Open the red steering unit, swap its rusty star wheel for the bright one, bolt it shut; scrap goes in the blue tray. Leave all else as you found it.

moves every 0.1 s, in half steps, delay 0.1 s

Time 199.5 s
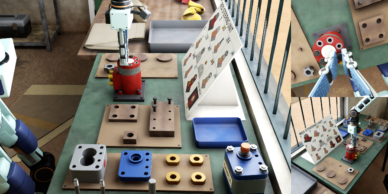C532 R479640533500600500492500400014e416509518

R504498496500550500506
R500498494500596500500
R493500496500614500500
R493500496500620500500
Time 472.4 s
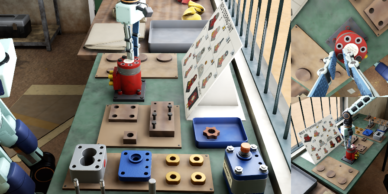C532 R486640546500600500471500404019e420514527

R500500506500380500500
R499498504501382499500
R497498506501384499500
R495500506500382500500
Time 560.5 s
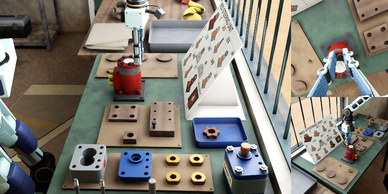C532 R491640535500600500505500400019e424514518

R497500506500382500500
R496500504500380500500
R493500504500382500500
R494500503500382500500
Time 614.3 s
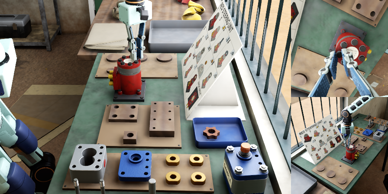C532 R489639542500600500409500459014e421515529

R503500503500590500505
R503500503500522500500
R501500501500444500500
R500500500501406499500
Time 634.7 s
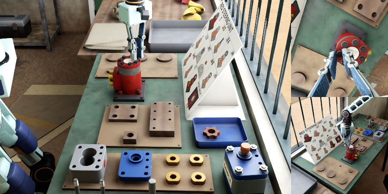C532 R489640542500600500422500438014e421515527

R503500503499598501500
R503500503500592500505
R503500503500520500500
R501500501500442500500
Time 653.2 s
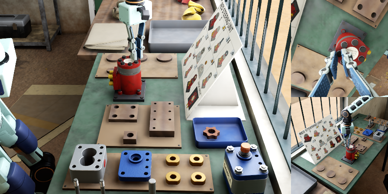C532 R489639542499600500424500435012e422515527

R504500501499530499500
R504500501500558500500
R503500503500572500500
R502500504501570499500
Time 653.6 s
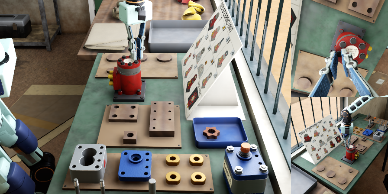C532 R489639542499600500409499458013e421515530

R503500503501546499500
R503500503500520500500
hold
hold
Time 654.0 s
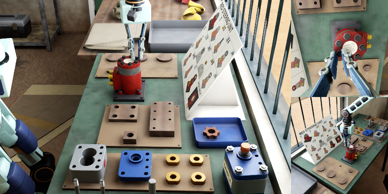C532 R489639542499600500402499483013e420516531

R501500501501502499510
R501500501501502499509
hold
hold
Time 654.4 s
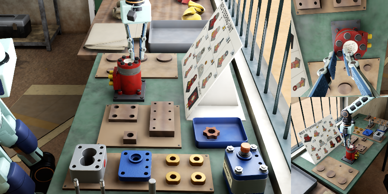C532 R489639542500600500401500483023e420516531

R501498501
R500484500
R499464499500496500540
R490444496500472500540
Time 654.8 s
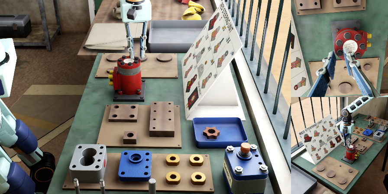C532 R489636542500600500402500482023e418514530

R479436491500444500540
R467444488500418500540
R461454486500400500537
R460462484500394500500
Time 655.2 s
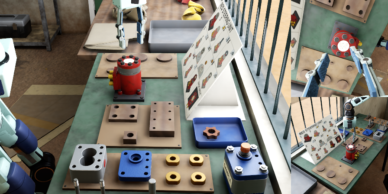C532 R483623540500600500427500432071e410507522

R460462484500390500500
R459462486500390500500
R460464487499394501500
R466470487499410501500
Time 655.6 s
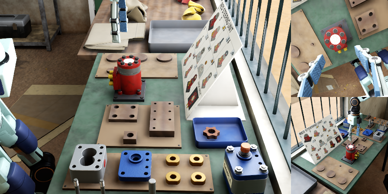C532 R474615537501600500500500400080e400502513

R476476491499430501500
R486486495499460501500
hold
hold
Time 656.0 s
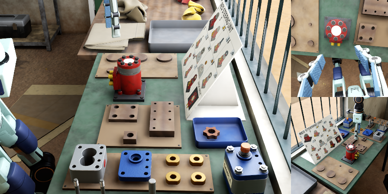C532 R471612536500600500533500406080e396500511

hold
hold
hold
hold
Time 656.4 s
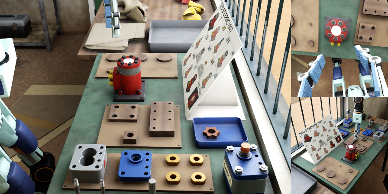C532 R471612536500600500533500406080e397500511

hold
hold
hold
hold
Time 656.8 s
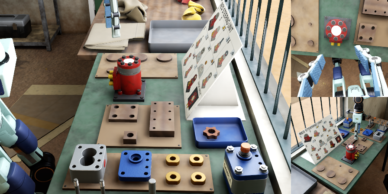C532 R471612536500600500533500405080e397500511

done
